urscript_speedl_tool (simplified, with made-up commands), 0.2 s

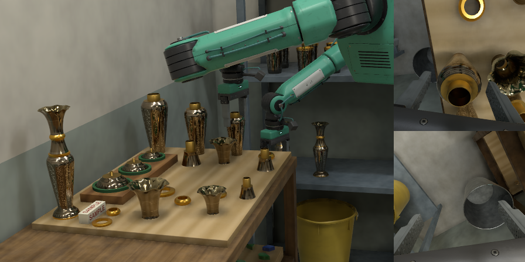R 240 648 2119, 0 100 0, -67 0 -74, 110. L 93 442 1916, 0 100 -1, -58 -1 -81, 81. Base. Camera 1394, -1 24 97, 100 6 0

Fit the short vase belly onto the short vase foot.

right: speedl(in_tool([0.000, 0.000, 0.000, 0.00, 0.00, 0.00]), a=5)
right: rq_move(0)
left: speedl(in_tool([0.002, -0.005, 0.056, 0.00, 0.00, 0.00]), a=5)
left: rq_move(66)
set_base([0.000, 0.000, 0.00])
